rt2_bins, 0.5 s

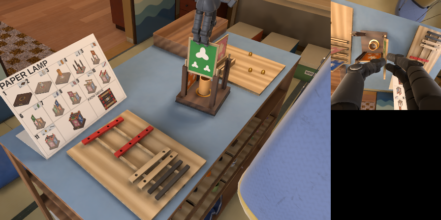R 673 -231 316, -2 7 -100, -42 90 7, 0, tips 0 -11 176, 15 10 177, -15 10 178. Base. Camera 29 404 797, 60 -43 -68, -58 -81 0

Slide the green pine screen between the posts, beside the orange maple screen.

0 129 128 68 128 129 128 255 128 128 128 128 128 128 128 128 128 128 128 128
